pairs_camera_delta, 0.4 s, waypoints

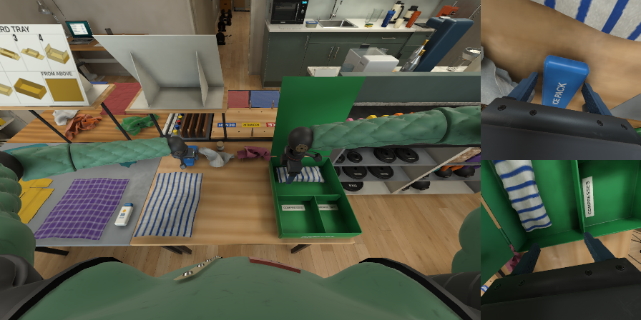R 207 56 714, 0 61 80, 0 80 -61, 85. L -303 -11 948, 0 27 96, -100 -1 0, 86. Base. Head 0 52. Camera 763, 0 -61 -79

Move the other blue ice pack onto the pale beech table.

R: position x=+0 y=+0 z=+0 | L: position x=+0 y=+0 z=+0 rotation rx=-0.1 ry=+0.0 rz=+0.0 grip=-3 | base forward=+0 left=+0 turn_left=+0.0 | head pan=-0.1 tilt=-0.1
